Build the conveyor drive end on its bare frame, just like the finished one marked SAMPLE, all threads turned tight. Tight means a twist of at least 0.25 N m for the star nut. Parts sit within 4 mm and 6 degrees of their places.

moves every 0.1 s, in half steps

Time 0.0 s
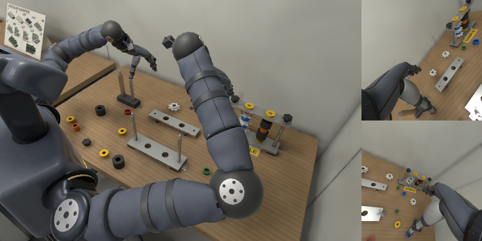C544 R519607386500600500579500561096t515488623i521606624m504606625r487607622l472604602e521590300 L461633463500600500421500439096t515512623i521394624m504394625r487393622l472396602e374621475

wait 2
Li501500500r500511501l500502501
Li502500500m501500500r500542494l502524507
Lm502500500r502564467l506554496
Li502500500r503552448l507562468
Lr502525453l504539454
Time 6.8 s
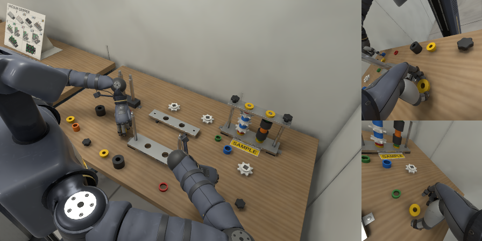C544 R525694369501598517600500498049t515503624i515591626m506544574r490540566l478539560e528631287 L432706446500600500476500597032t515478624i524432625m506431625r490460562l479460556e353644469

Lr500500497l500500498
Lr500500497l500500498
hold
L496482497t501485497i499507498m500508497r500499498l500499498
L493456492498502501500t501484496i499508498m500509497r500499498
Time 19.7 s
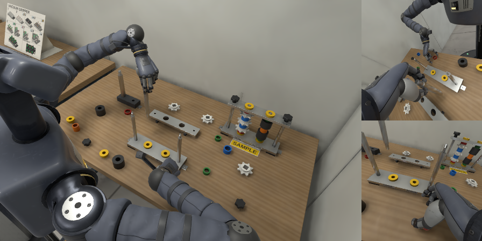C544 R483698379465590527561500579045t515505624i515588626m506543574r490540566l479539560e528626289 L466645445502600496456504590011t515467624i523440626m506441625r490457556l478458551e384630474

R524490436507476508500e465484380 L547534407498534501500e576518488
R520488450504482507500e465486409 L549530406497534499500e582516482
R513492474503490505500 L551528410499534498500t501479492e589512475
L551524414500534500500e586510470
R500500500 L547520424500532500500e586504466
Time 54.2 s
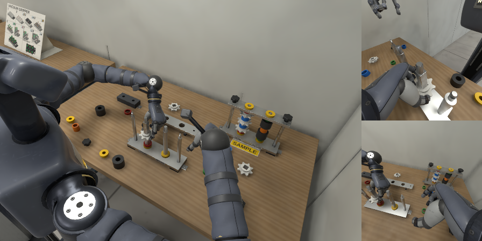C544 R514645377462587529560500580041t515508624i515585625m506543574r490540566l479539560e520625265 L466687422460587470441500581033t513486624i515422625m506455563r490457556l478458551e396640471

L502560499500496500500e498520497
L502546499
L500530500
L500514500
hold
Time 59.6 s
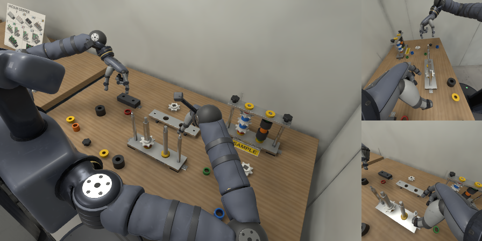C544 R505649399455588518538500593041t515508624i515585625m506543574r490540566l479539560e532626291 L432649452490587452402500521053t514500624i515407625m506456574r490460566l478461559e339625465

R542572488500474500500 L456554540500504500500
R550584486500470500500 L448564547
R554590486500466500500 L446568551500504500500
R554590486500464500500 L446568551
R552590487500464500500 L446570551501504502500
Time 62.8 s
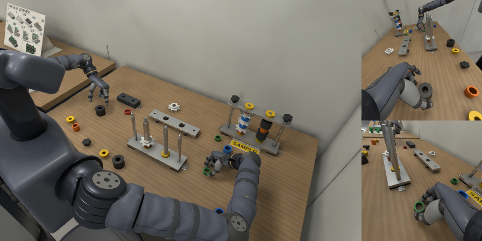C544 R532707391453588488476501597016t515523624i515565625m506543573r490540565l479539559e531649305 L397692484487587453404500527053t514500624i515407625m506456574r490460566l478461559e329636459

Ri501492498m500500497l501500497
Rt501511498i501491498m500500497r500500497
Rm500500497r500500497l501501498
Rm500500497l500500498
R500494500m500500497r500500497l500500498
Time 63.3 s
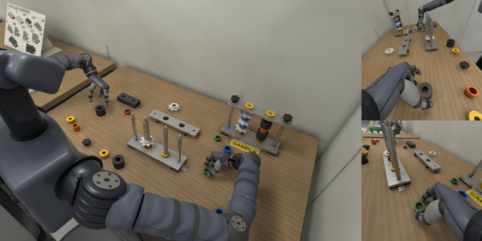C544 R532707391453588488476501597015t515524624i515566625m507544568r490540561l479540555e531649304 L397692484487587453404500527053t514500624i515407625m506456574r490460566l478461559e329636459

R498472501500498500500
R496446505500494500500m500500497r500501497l500501498e506474499
R490420508500490500500e510466506
R486402512500486500500m500500497r500501498l500501498e510466513
R484396516500484500500e509468520
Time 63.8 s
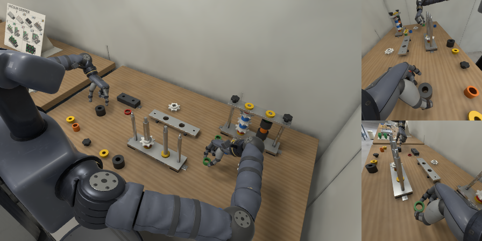C544 R530688393455588484468501595015t515524624i515566625m507544564r490541558l478541552e533643305 L397691484487587453404500527053t514500624i515407625m506456574r490460566l478461559e329635460

R484396516501482502500e508470527
R484398513499482503500t500510498m500501499r500501499l500501499e508468530
R481398515498482501500e507462533
R468402520500478500500
R455410525500474500500r500501499 L500500500
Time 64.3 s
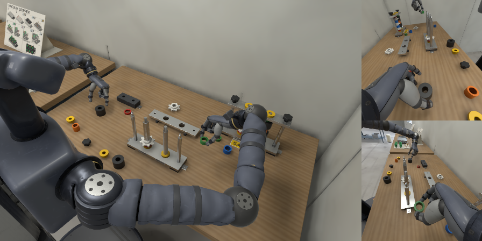C544 R524661397458588476451500587016t515524624i515566625m507545563r490542557l478542551e535633314 L397692484487587453404500527053t514500624i515407625m506456574r490460566l478461559e329636460

R435428532498470501500
R418446534498466501500
R408466536500464500500
R404478537500466500500e488492569
R404492537498466501500e484492573
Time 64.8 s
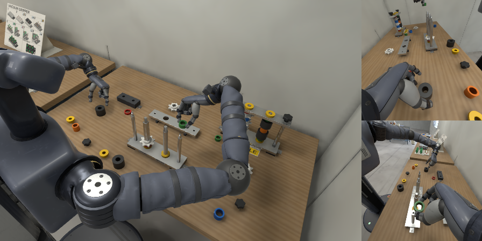C544 R501650406468587464426501568016t515524624i515566625m507545563r490543556l478542551e533629332 L397692484487587453404500527053t514500624i515407625m506456574r490460566l478461559e329636460

R408504533498466501500e480500571
R425514526500472500500e481506556
R449516519501480502500
R473512508501490502500
hold
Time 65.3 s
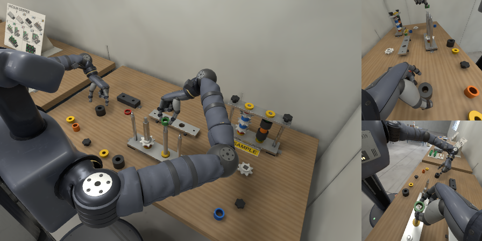C544 R486653411475587458415501552016t515524624i515566625m507545563r490543556l478542551e529630346 L397692484487587453404500527053t514500624i515407625m506456574r490460566l478461559e329635460

hold
hold
R503518501 L499518498500502500500t500496500i500504500
R504538500499500498500 L499538498t500488500i500511500
R503546498 L501548497i500511500
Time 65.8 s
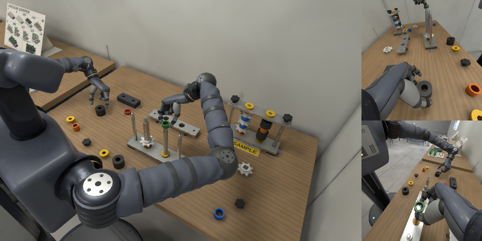C544 R487658411476587457415502552016t515524624i515566625m507545563r490543556l478542551e529632345 L397697483486587453404500528043t515493625i515414626m506456574r490460566l478461559e330637460

R502544499 L502544499502500499500t500489500i500511500
R500536500 L500530500t500490500i500511500
R498532501 L499516498t500491500i500505500
R497544499 Lt500497500i500506500
R499560498e499524494 L500502500t501502500
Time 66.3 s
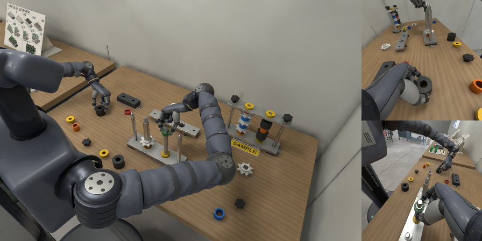C544 R487670411476587457415502552016t515524624i515566625m507545563r490543556l478542551e528638344 L397703483487588454404500528028t514483625i515424626m506456574r490460566l478461559e331639460

R502568499e499524494 Lt501498499i501508499m500500498r500500499l501500499
R500572500e496526497 Lt501492499i502511498m500500497r500500497l501500497
R497574499502500499500 Lt500490498i501509498m500500497
R497574499 Lt500488498i501510498m500500497r500500497
R499572498 Lm500500497r500500497l500500498
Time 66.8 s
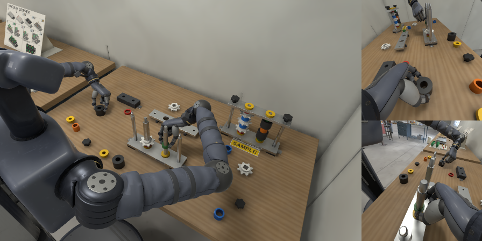C544 R486690411476587458415502552016t514524624i515566625m507545563r490543556l478542551e527646343 L397703483487588454404500528027t515483624i515427625m506456570r490460563l479461556e331639460

R499566498 Lt501489499m500500497l500500498
R499550498 Lt501490499m500500497r500500497l500499498
R500534500
R500516500 Lm500500497r500499497l500499498
hold
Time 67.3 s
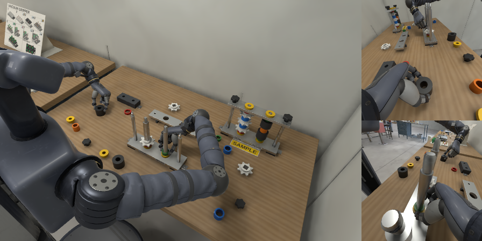C544 R486699411476587458415502552016t515524624i515566625m507545563r490543556l478542551e525652343 L397703483487588454404500528027t515483624i515427625m506456566r490459559l479459553e331639460

Lt501489499m500500497r500499498l500499498
hold
Rt501508498i501493498 L502496499m500499498r499499498l500499498
Rt500503500i500498500 L507472496
Rt500499500i500501500 L513446490
Rt500498500i500502500 L526424481e491472500
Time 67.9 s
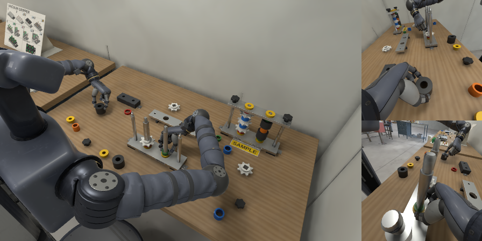C544 R486699411476587458415502552017t515523625i515566625m507545563r490543556l478542551e525652343 L399697482487588454404500528027t515483624i515427625m506455563r490458556l478458551e330638460

R500496500t500497500i500503500 L539412471e494470501
R501480502t500496500i500504500 L548410466e503476505
R504462507t500489500i500513500m500499505r500500503l501498502 L555414463e511484508
R514452517500506500500t500483500i500519500m500498507r500499504l500499503 L559420458e517486509
R526454529500512500500t500487500m500499509r500498507l501498506 L561424454e523484512
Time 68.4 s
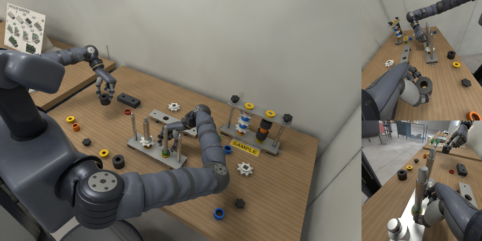C544 R488693413475588458416502553033t514513625i515579626m507543567r490542558l478540553e526648344 L412674473486588454404500528027t515483624i515427625m506455563r490458556l478458551e331632461

R540474530500522500500r500499504 L565432452e528484514
R549494530500530500500m500501504r499501504l500500503 L569438448e537486516
R556504526501532502500r500500502l500500502 L574442445e541488516
R558506522501534502500r500500502l500500502 L575448442e549486518
R561508519500536500500m499500501e508498482 L576458439e554488518
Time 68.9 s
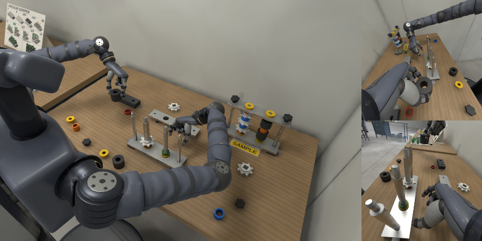C544 R500690421465587466432501574045t515505624i515588625m507544573r490541564l478540558e527647344 L431658459486588454404500528027t515483624i515427625m506455563r490458556l478458551e341628465

R563508515500536500500r500499501e508496482 L578464438e559488515
R564506512502534499500m500500501r500499501e507496480 L581468436497500499500e565486514
R565508510502536499500e509500479 L581474436
R567506506500536500500 L581474436
R569504500500534500500r500500501 L581474436
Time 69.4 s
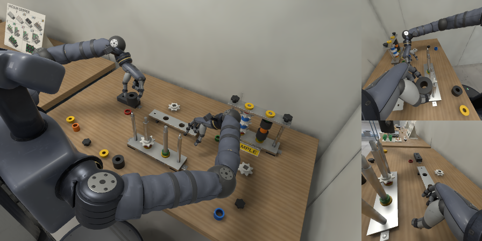C544 R518692425455587480461501592045t515505624i515588625m506544574r490540565l478539559e529646338 L453650442486587453404500529027t515483624i515427625m506455563r490458556l478458551e360624469

R570504498502534499500 L581474436
R572506494502536499500 L580474435e580478496
R574506489500536500500 L580476435e582472491
R575504486500534500500 L579482433e582476486
R575506486502534499500 L575500429e582486482
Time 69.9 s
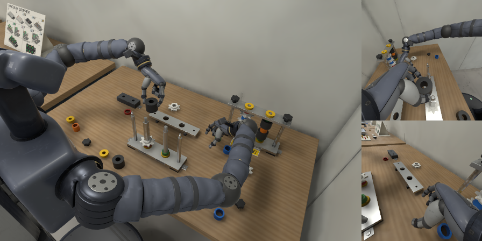C544 R537693424451587496492501600045t515505624i515588625m506544574r490540566l478540559e531646331 L475644424486587453404500529027t515483624i515427625m506455563r490458556l478458551e383619468

R576504485502536499500 L568514430
R574506484500536500500 L551524439
R571504483500534500500 L533524456
R557504487500526500500 L514516476
R543502492499520498500
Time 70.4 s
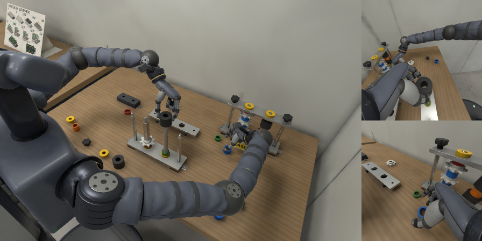C544 R557695420452587511523500597045t515505624i515588625m506544574r490540566l478540559e532646326 L488648411486587453404500529027t515483624i515427625m506455563r490458556l478458551e396619464

R521500497
R506500499502504499500
hold
R499500498500500500500
R500502500t500503500i500496500 L500502500
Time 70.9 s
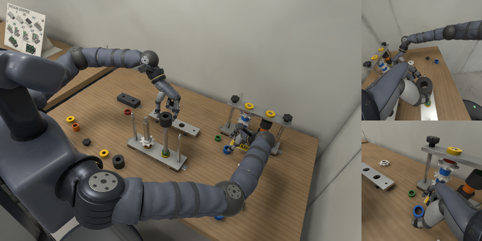C544 R560695420453587514528500596045t515505624i515588625m506544574r490540566l478540559e532646326 L488648411486587453404500528027t515483624i515427625m506455563r490458556l478458551e396619464

R498518501t500511500i500488500 L500516500501500502500
R498536501i500488500e496510509 L500532500502500503500
R500544500t500510500i500488500 L500542500
R500544500499500498500t500509500i500489500 L500542500
R498532501t500509500i500495500 L498536501
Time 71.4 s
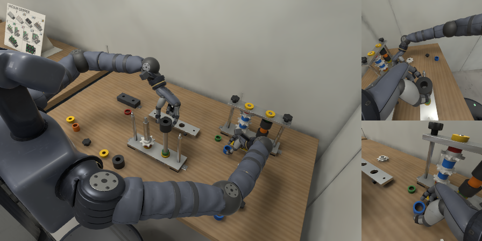C544 R560704420453587513528500596025t514518625i515573625m507544574r490540566l478540559e530649328 L488657410485587454404498528027t515483624i515427625m506455563r490458556l478458551e396623464

R500516500t500508500i500495500 L498528501
Rt501501499i501495499m500500499r500500499 L497536499e498512501
R500502500t501503499i502490498m500500497r500500497l501500498 L499548498
Rt501505498i502488497 L499558498
Rt501510498i501489498m500500497r500500497l501500497 L497566499
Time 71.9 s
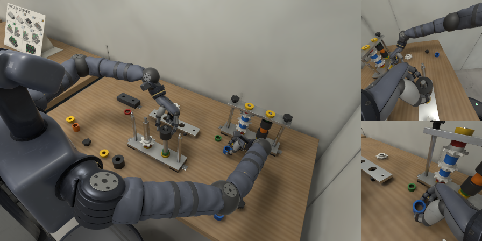C544 R560706420454588513528500596021t515520624i516568625m507544572r490540564l479540558e530650329 L487669410485587454404498528027t515483624i515427625m506455563r490458556l478458551e396629464

Rt500511498i500491498m500500497r500500497 L498570501
Rm500500497r500500497l500500498 L497570499e501530497
Rm500500497r500500497l500500498 L499566498
Rm500500497r500500497l500500498 L499560498
L499546498
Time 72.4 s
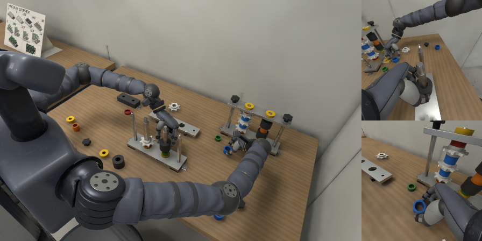C544 R560706420454588513528500596020t515520624i515567625m507544568r490540560l479540554e530650329 L487687410485587454404498529027t515483624i515427625m506455563r490458556l478458551e395638463

Rm500500497r500501497l500501498 L498530501
L498512501
Rm500500497l500501498 Lt502489499r500499500
L500500500
Rm500501498r499501499l500501499
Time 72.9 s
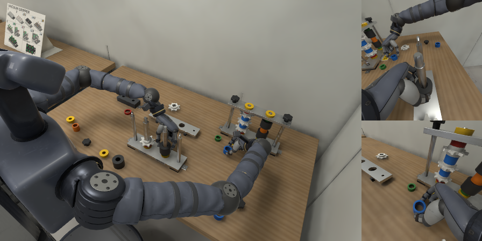C544 R560706420454588513528500596020t515520624i515567625m507544564r491541557l478541552e530650329 L487691410485587454404499528027t515483625i515427625m506455563r490458556l478458551e395641463

hold
hold
Rr500502499
L497500499
hold
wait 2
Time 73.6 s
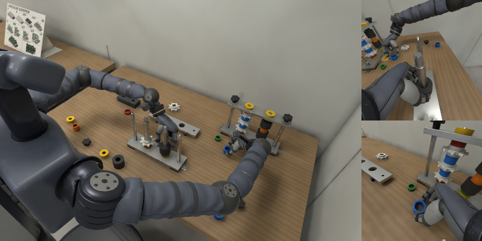C544 R560706420454588513528500596021t515520624i515567625m507545563r490543556l478542551e530650329 L487691410485587454404499528027t516483625i515426625m506455563r490457556l478458551e395641463

Re503490501
Re505478502
Re506474503
Re506472503
Re507470505
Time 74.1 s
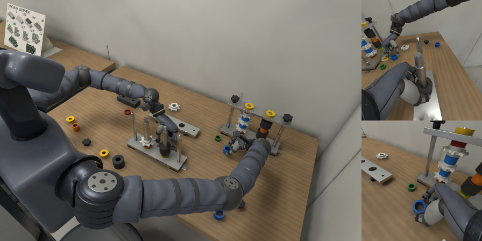C544 R560706420454588513528500596021t515520624i515567625m507545563r490543556l478542551e531645329 L487691410485587454404499528027t516483625i515426625m506455563r490457556l478458551e395640463

Re507470508
Re504472507
R498500501e504472511
Re503474510
Re502474512
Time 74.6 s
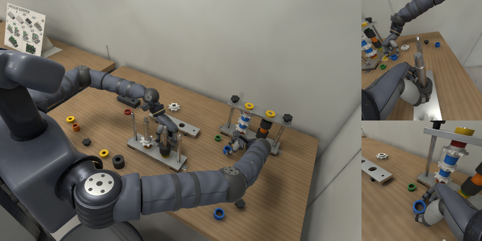C544 R560706420454588513528500596021t515520624i515567625m507545563r490543556l478542551e532637331 L487691410485587454404499528027t516483625i515426625m506455563r490457556l478458551e395640463

Re502474515
Re501480513 Lt500490498
hold
hold
hold
Lt500495499i500505499
